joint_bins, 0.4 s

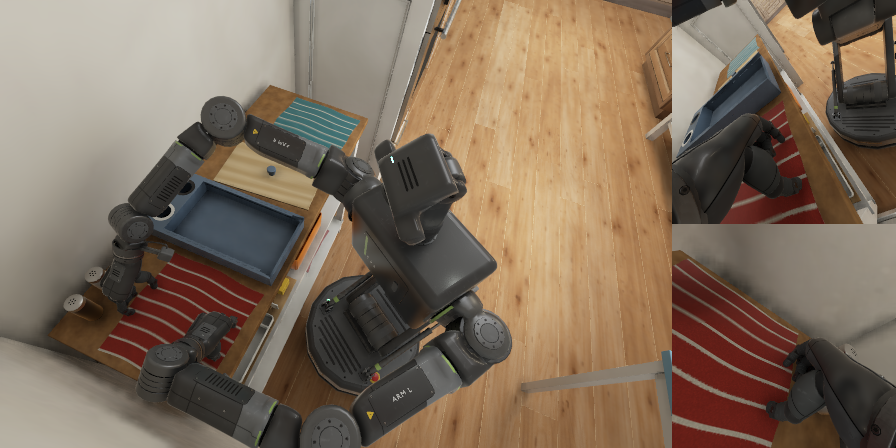R joints -54 136 42 79 132 -33 -20, 624 -279 18, -2 4 -100, 85 53 0, 39, tips 15 9 124, 15 84 125, 6 43 74, -10 40 67, -22 39 60. L joints 98 1 -90 55 127 -88 -89, 485 -81 19, 0 -1 -100, 78 62 0, 40, tips 15 -9 125, 15 -84 126, 6 -44 75, -10 -40 67, -21 -39 60. Torso joints 197. Base. Camera 406 160 834, -34 -41 -85, -85 52 9

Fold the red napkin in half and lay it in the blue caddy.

124 128 129 126 129 129 126 104 128 128 128 128 128 128 128 128 128 128 128 128 128 128 128 125 126 128 125 126 128 126 89 128 123 128 129 133 128 128 128 126 128 128 126 128 128 128 128 128 128 128
